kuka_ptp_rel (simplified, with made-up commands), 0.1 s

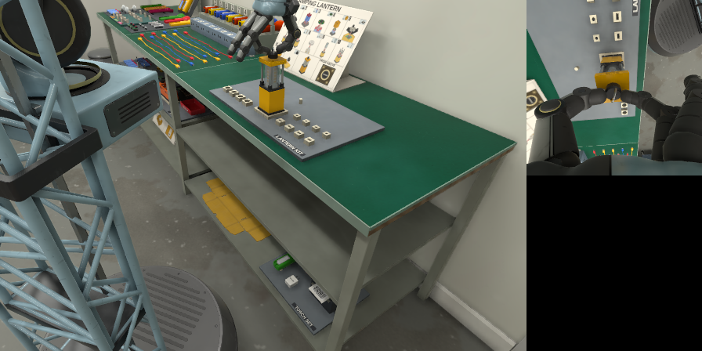R joints 38 27 21 115 -13 42 -146, 599 -203 1001, -2 2 -100, -73 68 3, 21, tips 0 -24 158, 30 116 163, 0 20 161, -30 118 163. Torso joints 536. Camera -335 -523 1288, 75 27 -60, 36 -93 2

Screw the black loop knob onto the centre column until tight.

PTP_REL {A1 -1.84, A2 -0.36, A3 -2.32, A4 0.20, A5 1.85, A6 -0.48, A7 8.81}
GRIP(5.9)
SET_index({index_x 0.0, index_y -2.5, index_z 0.7})
SET_ring({ring_x 0.0, ring_y -1.7, ring_z 1.3})
